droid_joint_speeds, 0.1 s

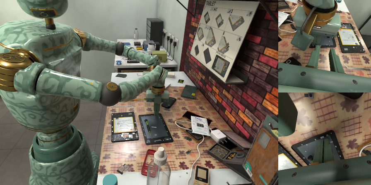R joints 82 -8 -73 51 97 -119 0, 577 32 23, 1 -11 -99, 100 9 0, 1. L joints 75 49 -73 91 143 -63 -54, 546 120 102, 1 -85 -52, -100 0 -1, 24. Torso joints 222. Base. Camera 552 -714 553, -8 87 -48, 100 10 1

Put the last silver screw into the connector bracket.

[-0.22, 0.87, 0.49, 1.27, 0.24, 0.32, 0.08, 0.95, 0.03, -0.20, -0.06, 0.04, -0.23, 0.20, 0.15, 0.78, 0.000, 0.000, 0.000, 0.00]
